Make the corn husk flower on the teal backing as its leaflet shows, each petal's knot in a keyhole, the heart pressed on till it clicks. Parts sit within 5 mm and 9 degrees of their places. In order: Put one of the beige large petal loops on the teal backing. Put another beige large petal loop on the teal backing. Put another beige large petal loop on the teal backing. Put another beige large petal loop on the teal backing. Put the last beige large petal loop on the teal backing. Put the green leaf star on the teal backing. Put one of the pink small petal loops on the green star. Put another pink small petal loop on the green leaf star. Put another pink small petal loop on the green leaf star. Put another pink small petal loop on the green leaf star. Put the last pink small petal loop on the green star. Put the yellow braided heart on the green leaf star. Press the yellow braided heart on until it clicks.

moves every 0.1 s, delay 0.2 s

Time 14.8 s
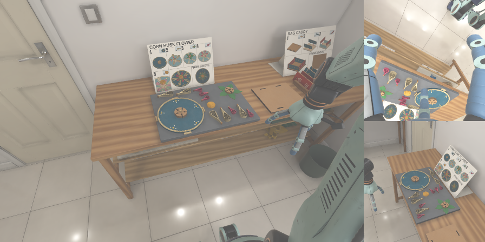C549 R599624347500600501404500472142t500418647i571541647m429541647e561513286

hold
B504500500
B513498500
B526496500
B538495500
B548494500
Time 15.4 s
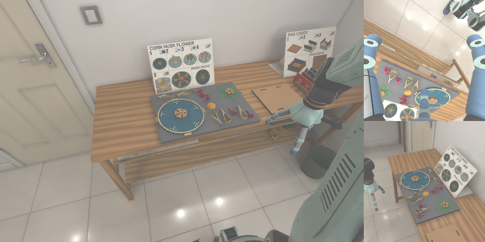C548 R599624348500600501404500472142t500418647i571541647m429541647e561513286

B555493500
B559493501
B561493501
B562492500
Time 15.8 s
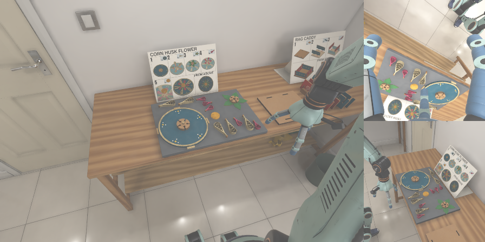C549 R599624347500600501404500472142t500418647i571541647m429541647e562513283

B557492500
B551493500
B541495500
B529497500
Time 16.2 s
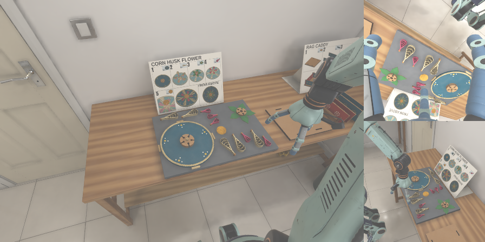C549 R599624347500600500404500472142t500418647i571541647m429541647e562513283

B517498500
hold
hold
hold
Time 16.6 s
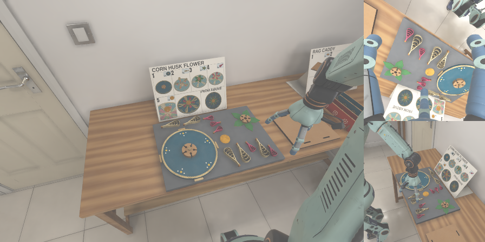C549 R599624347500600500404500472142t500418647i571541647m429541647e562513285

hold
hold
hold
hold
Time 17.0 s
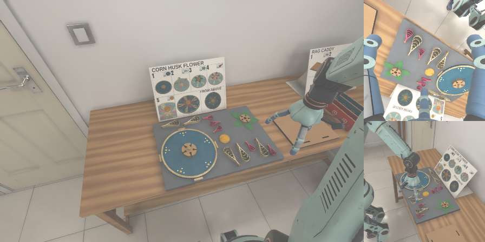C549 R599624347500600501404500472142t500418647i571541647m429541647e561513286

R500500500500504500500t500502500i498499500m502499500
R500500501500509500500t500512500i490494500m510494500
R500501503500519500500i490494500m510494500
R500502504500529500500t500510499i491495499m509495499
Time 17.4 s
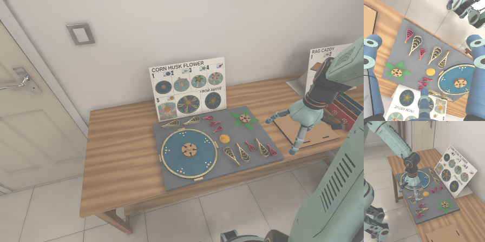C549 R599624347500600501403500476142t500419647i569540647m431540647e561513286

R500506504500535500500t500507499i491495499m509495499
R501511504499537500500t500506500i490495500m510495500
R501514504499538500500t500506500i489494500m511494500
R500515505500538500500t500506500i489494500m511494500
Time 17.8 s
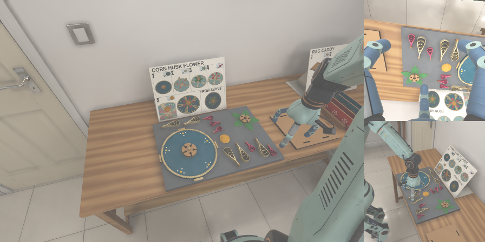C549 R599626349500600500402500521115t500433646i556533646m444533646e562514288

R500516504501538499500t500507500i490494500m510494500
R500516504501538499500t500508500i490494500m510494500
R500516504500537500500t500508500i490494500m510494500
R500516504500538500500t500509500i490494500m510494500
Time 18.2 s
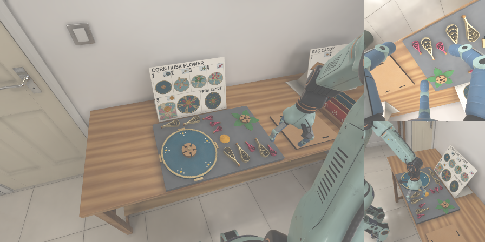C549 R599633351500600500430500571091t500441646i544526647m456526647e564516292

R501516505500538500500t500509500i490494500m510494500
R500516505500538500500t500510500i490494500m510494500
R500516504500538500500t500512500i496497500m504497500
R501516504501539500500t500512500i496498500m504498500
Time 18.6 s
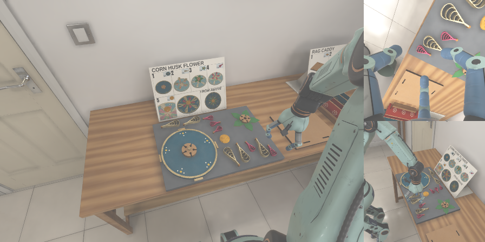C549 R600640353500600500480500598067t500452646i533519647m467519647e566519297

R501516504501537499500t500512500i498499500
R500516504500538499500t500506498i488493496m512493496
R500516504500538500500t500504500i499499500m501499500
R500516504501537500500t500507498i491495497m509494497
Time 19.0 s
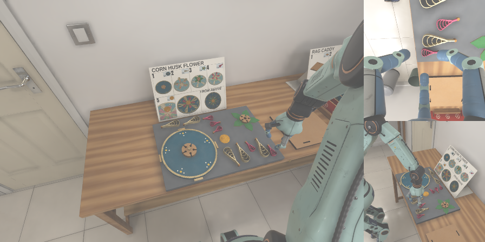C549 R600648355500600500538500593049t500466646i528516647m472516647e568523302

R500517504501538500500t500501501i505503502m495503502
R500516504500538500500
R500516505500538500500
R500516505500538500500
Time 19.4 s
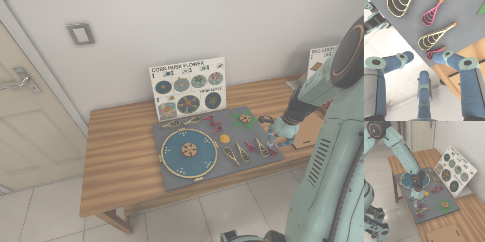C549 R600655357500600500583500556039t500471646i523513645m477513645e570527306

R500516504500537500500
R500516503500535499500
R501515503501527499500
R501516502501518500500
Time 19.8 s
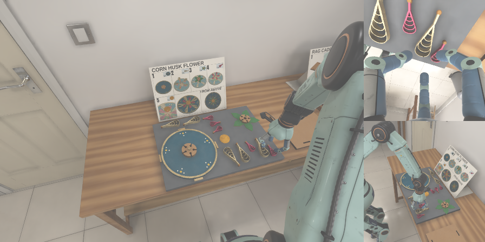C549 R600662358500600500600500503046t500469646i527516647m473516647e572532311

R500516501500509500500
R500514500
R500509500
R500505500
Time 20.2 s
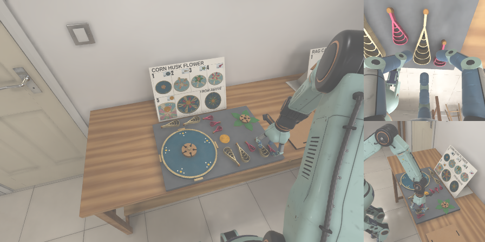C549 R600669359500600500598500479047t500469646i527516647m473516647e574536315

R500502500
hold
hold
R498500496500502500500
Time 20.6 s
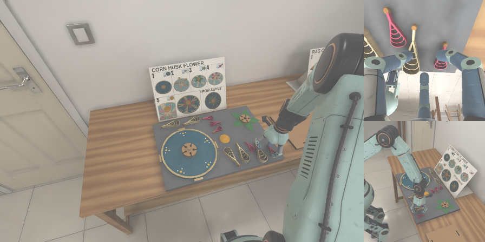C549 R600671359500600500598500480047t500469646i527516647m473516647e574538316

R495500490500505500500
R491499482500508500500
R488500477500510500500
R491502483500508500500
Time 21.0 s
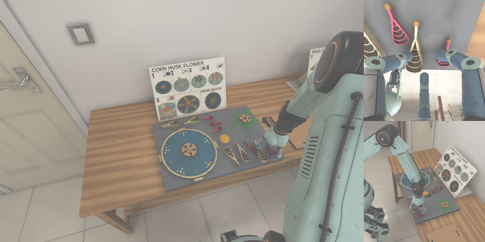C549 R599671356500600500597500475047t500469646i527516647m473516647e574537315

R496503492500504500500
R499502497
hold
hold
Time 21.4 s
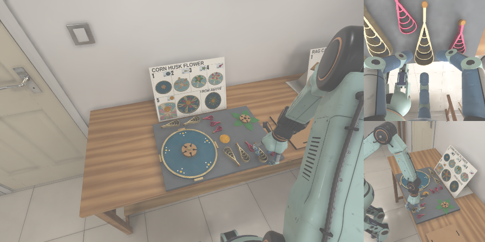C549 R595672350500600500594500466047t500469646i527516647m473516647e572534313

hold
R500503501500501500500
R499505502
R499509502500501500500
R500512501
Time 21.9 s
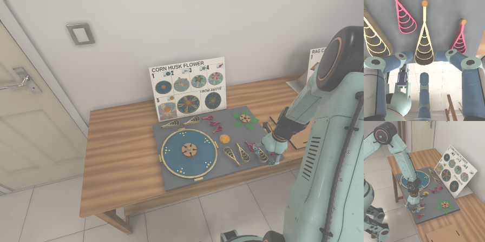C549 R596672350500600500594500465047t500469646i527516647m473516647e572534313

R500510500
R500506500t500505500i495497500m505497500
hold
hold
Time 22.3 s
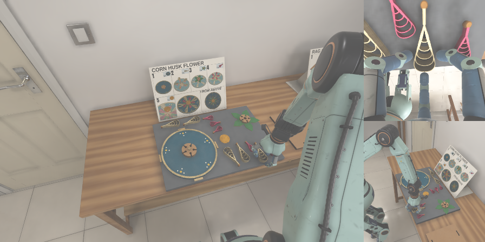C549 R595676350500600500593500464047t500469646i527516647m473516647e573537316

Rt500505500i495497500m505497500
Ri495497500m505497500
Rt500499500i499500500m505497500
Rt500502499i496497498m504498498
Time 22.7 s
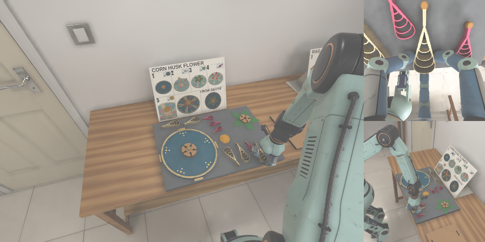C549 R595677351500600500593500464036t500474647i523513647m478513647e573538316

Rt500506497i492495496m507496496
R500499500t500508497i491495496
R500495500
R499489500i493495497
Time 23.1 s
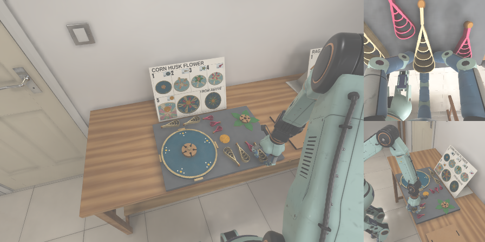C549 R595677351500600500593500464033t500474647i521512647m480511647e573538316

R496481501500497500500i493494497
R489477501500493500500
R474483503500483500500
R459491506500473500500
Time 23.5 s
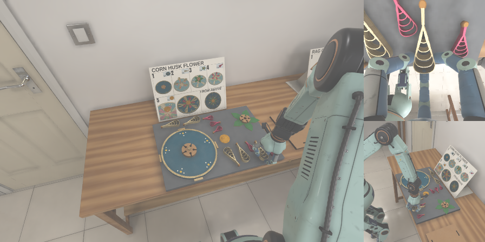C549 R594672351500600500594500466033t500474646i521513646m480511646e572534313

R448497507499468500500
R444500507499465501500t500508497i492493496m507495497
R444500508500464501500t500509497i490492495m508494496
R443500508500463501500m509494496
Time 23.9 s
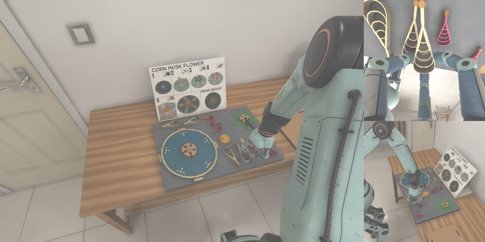C549 R578667353501600500600499502033t500474646i521512646m480511646e561530311

R442500507500463501500
R444500507500465501500t500510497
R450502507500468501500
R458504506500473501500
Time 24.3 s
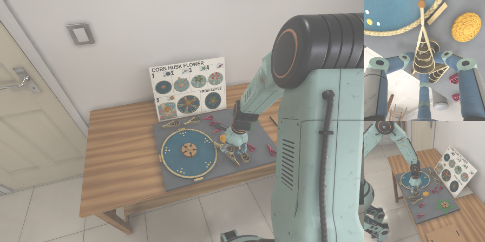C549 R553667356501600500584499555032t500474646i521512646m481511646e549530312

R474507503500483501500
R489508502500493501500t500508497i492492496m506495497
R497505500t500507497i493493497m505496498
Ri494493497m504496498
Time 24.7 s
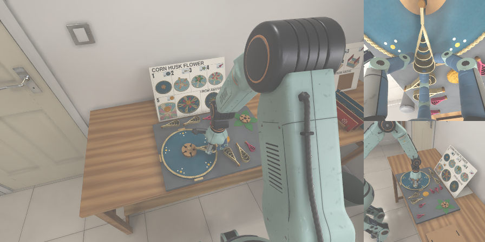C549 R535669358500600500556500583032t500475647i521512646m481511646e540532314

R500500500
hold
hold
R501500501
R502500502500501500500
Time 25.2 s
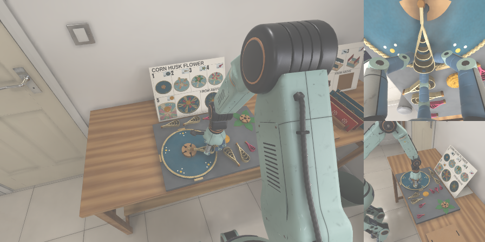C549 R534670358500600500555500583032t500474646i521512646m480511646e539533315

R502500502500502500500
R501500501500502500500
R500501500
R500502500
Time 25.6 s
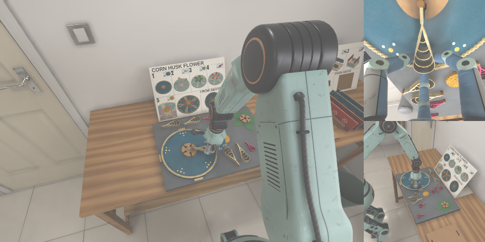C549 R535670359500600500556500583032t500474646i521512646m480511646e540533315

R500504500
R500506500
R500507500
R500506500t500508497m503497499
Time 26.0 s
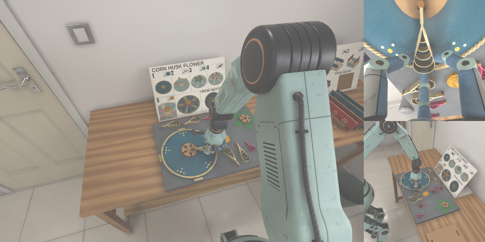C549 R535671359500600500557500582032t500474646i521512646m480511646e540534315

R500506500
R500505500
hold
hold
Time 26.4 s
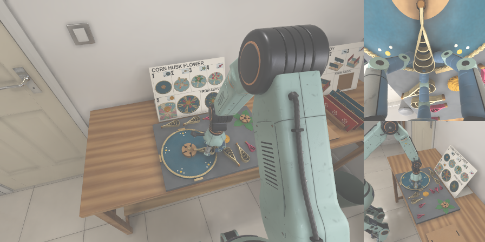C549 R535674359500600500557500582033t500474646i521512646m480511646e539535317

Rt500509497i493493497m504496498
hold
hold
Ri493492496m505496498
R500501500t500507497i494494497m504497498
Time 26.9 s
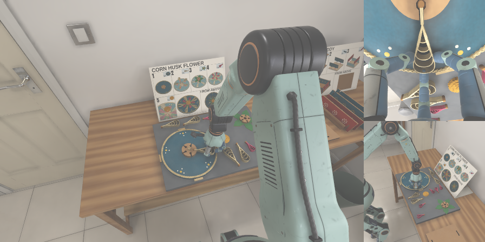C549 R535674359500600500557500582032t500475646i521512646m480511646e539536317

Rt500502499i498498499m501499499
Rt500499500i501501500m499501500
Rt500497500i503502500m497502500
Rt500495500i504502500m496502500
Rt500496500
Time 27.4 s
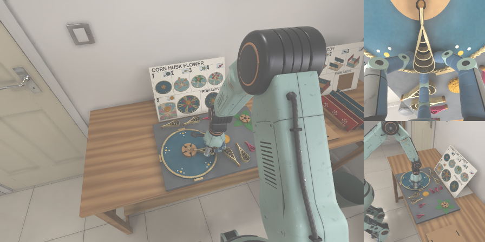C549 R535675359500600500557500582034t500473646i522512647m479511646e539536318

Rt500498500i503502500m496502500
hold
R500499500m498502500
R500495500
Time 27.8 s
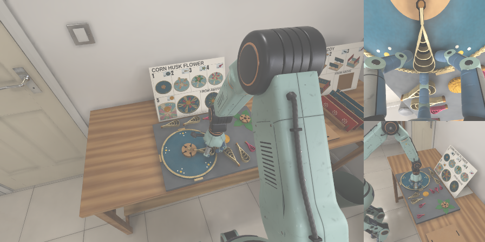C549 R535675359500600500557500582043t500469646i526514647m476513646e539536318

R502489500500501500500t500499500m499501500
R509485498500508500500i501500500
R519485496500516500500
R534490492500529500500
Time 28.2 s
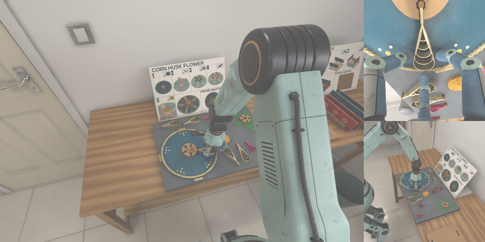C549 R535672359500600500557500582045t500469646i527515647m474515646e540534316

R548497490500540500500
R556500488500547499500
R556500488499547499500
R550502489499543500500
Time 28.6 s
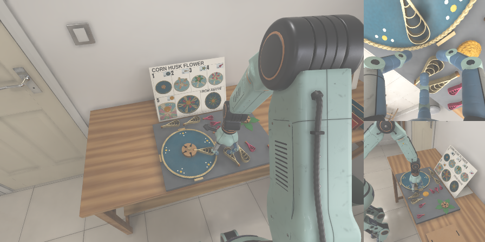C549 R549668356499600501586500551047t500468646i527515647m473515646e547530313

R542505490500536499500
R527508493500523499500
R511508498500509499500
R503506500500503499500
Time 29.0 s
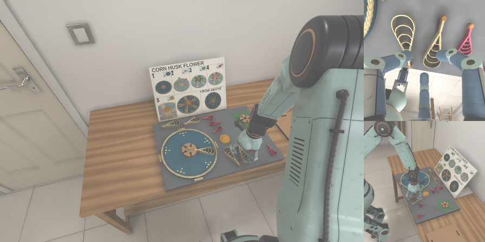C549 R571669351499600500599501488047t500468646i527515647m473515646e559530312

hold
hold
hold
R500502500500501500500
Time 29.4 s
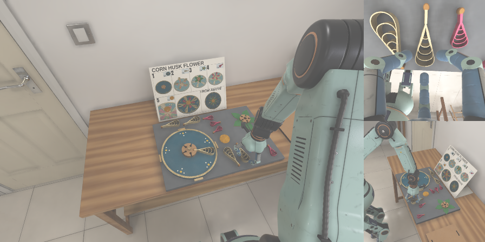C549 R574672351500600500598500479047t500468646i527515647m473515646e561532314

R501504500500502500500
R501509500
R500512500
R500510500
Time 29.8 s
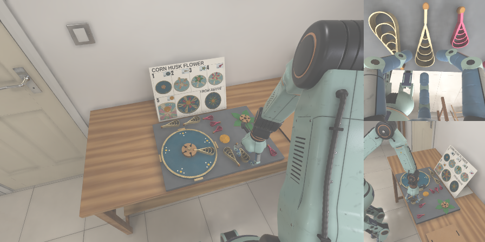C549 R574672351500600500598500478047t500468646i527515647m473515646e561532314

R500506500t500504500i495498500m503498500
hold
Rt500504500m503498500
Rt500504500i495497500m503498500
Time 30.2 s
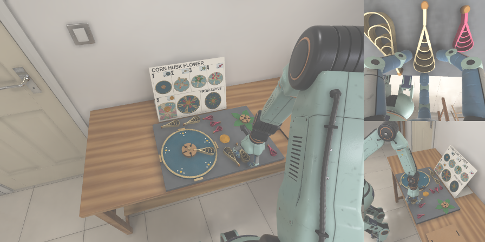C549 R575677351500600500598500478046t500469646i527515647m474515646e561535317

Rt500504500i496497500m503498500
Rt500504500i496497500m503498500
Rt500499500i500500499m504498500
Rt500502499i497498498m501499499
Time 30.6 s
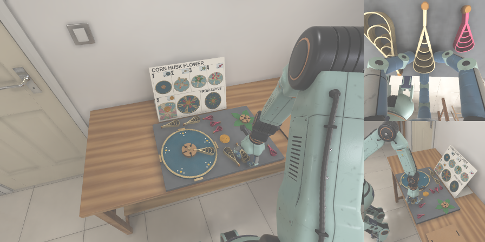C549 R575677351500600500598500478035t500474647i522513647m478513646e561535317

Rt500506498i492495497m505497498
Rt500509497i489493496m508496497
Rt500507498i491495497m507497498
R500495500
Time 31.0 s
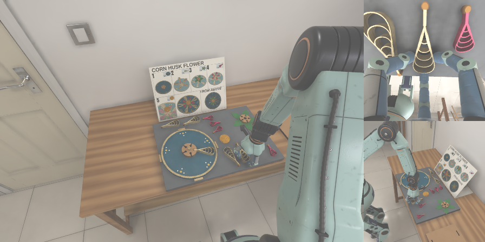C549 R575677351500600500598500478034t500474646i521512646m478512646e561535317

R499489500i493494497
R496481499
R490476497
R475482493500501500500
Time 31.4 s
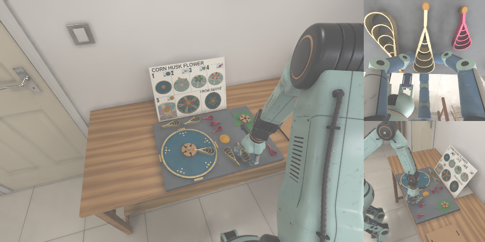C549 R574673351500600500598500478033t500475646i520512647m479512646e561533315

R460492490
R449497487499501500500
R446500486i492494497m507496497
R445500486500501500500t500508497i491493496m508495496
